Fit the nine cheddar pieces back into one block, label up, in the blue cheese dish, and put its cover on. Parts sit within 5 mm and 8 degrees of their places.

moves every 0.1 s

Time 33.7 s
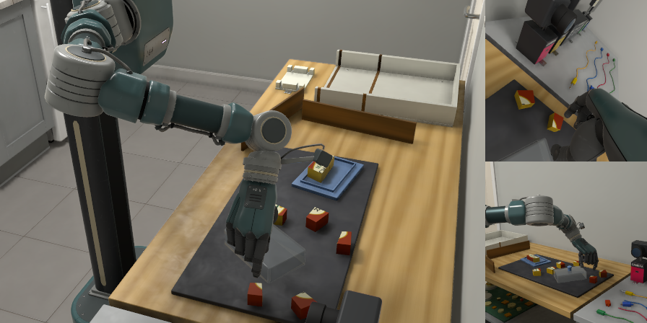C532 R508671439500600501479501402031t515515624i515578626m506544574r490540566l479539560e436596464

R490515478499488500500e481511497
R495513488499493500500e490509498
R498510495e498506499
R498506499500499499500e500502500
hold
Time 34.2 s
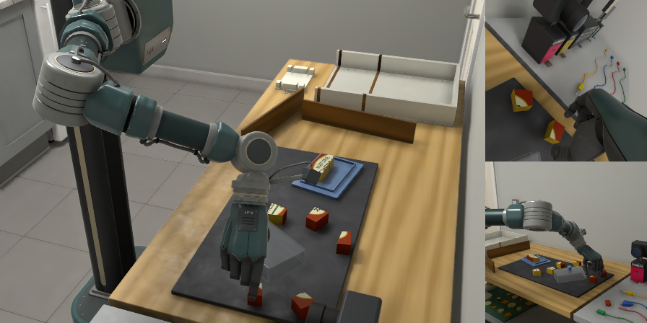C532 R506677434500600500488500401031t515515624i515578626m506544574r490540566l479539560e431599463

hold
R500498502
hold
hold
R500506502t500505500i500495500
R501513502
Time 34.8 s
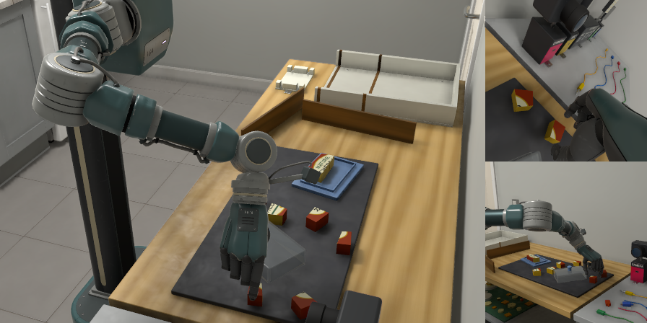C532 R507678434500600500488500401030t515516624i515577626m506544574r490540566l479539560e431600463

R500514502500499500500t500505500i500495500
R499511501t500505500i500495500
R499506501t500504500i500495500
Rt500504500i500494500
Rt500505500i500494500
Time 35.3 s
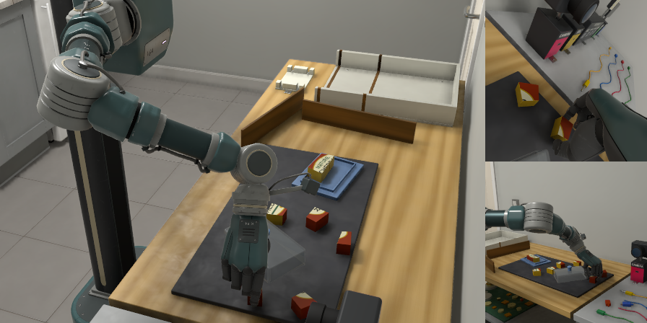C532 R507683434500600500489501401019t515523625i515569626m506543574r490540566l479539560e432601463

Rt500505500i500494500
Rt500505500i500496500
R499498501t500504499i500495499
R499493501t500508498i501491497m500500498r500500498l500500498
R500487502t501511497i502487496m500500497r500500497
